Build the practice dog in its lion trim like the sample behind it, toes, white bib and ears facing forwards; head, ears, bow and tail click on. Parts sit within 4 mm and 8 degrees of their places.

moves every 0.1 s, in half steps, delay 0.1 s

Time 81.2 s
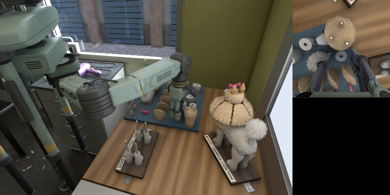C535 R525642421500600500443500418052e456578363

hold
hold
R498498500500498498477
hold
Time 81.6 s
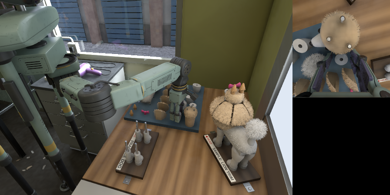C535 R525646422500600500443500418052e457580363

R500500500500500500500
hold
hold
hold
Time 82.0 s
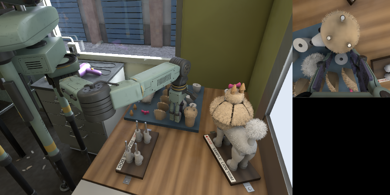C535 R525646422500600500443500418052e456580362

hold
hold
hold
hold
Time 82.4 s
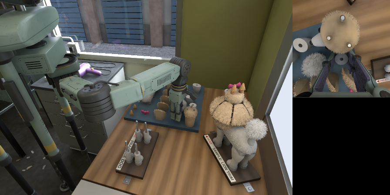C535 R525646422500600500443500418032e456580362

hold
R500500500500500500497
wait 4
R500482498
R500460498
R500434500
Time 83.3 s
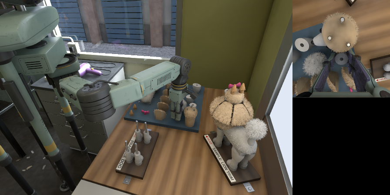C535 R525643421500600500443500418031e456579362

R496418498
R482414484500496500500
R465422470500492500500
R447444456500488502500
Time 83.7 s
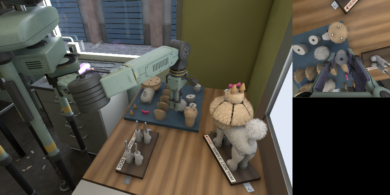C535 R522626419501600500445501417031e453571363

R432462442500484502500
R427476437500484502500
R427480437500484500500e418514458
R423482435500482502500e414520460
